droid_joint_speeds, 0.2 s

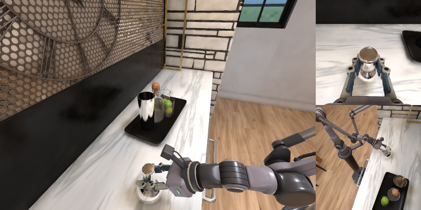R joints -56 1 141 -18 36 -158, 303 373 82, 60 57 -55, 69 -73 -1, 36. Camera 80 442 491, 75 -36 -55, -43 -90 0

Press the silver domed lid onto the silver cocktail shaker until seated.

[0.06, -0.54, -0.90, -0.03, 0.02, 0.04, 1.00]
